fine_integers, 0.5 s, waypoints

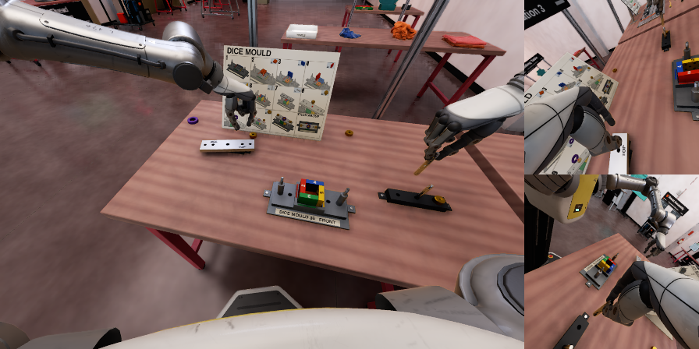R 382 -436 188, 1 -1 -100, 16 99 -1, 0, tips 17 40 134, 18 61 135, 7 49 68, -11 46 60. L 604 0 153, 0 0 -100, -40 91 0, 11, tips 15 -31 135, 16 -70 136, 7 -47 80, -11 -43 71. Base. Camera 131 -10 467, 64 -7 -77, -10 -99 0
38176,-43619,18778,2464,31260,-140,0,1676,3968,13413,1774,6094,13517,727,4880,6801,-1073,4620,6042,60364,42,15253,6480,-30731,-18,1098,1534,-3128,13461,1618,-7029,13592,682,-4661,7982,-1053,-4344,7131,0,0,0

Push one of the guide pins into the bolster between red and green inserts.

38891,-34008,25505,-2473,31289,-117,0,1758,4990,13066,1908,5176,13204,725,4878,6784,-1071,4623,6034,60379,46,15242,6481,-30729,-17,1047,1471,-3148,13455,1602,-6994,13584,670,-4635,7968,-1053,-4340,7114,-3,5,2
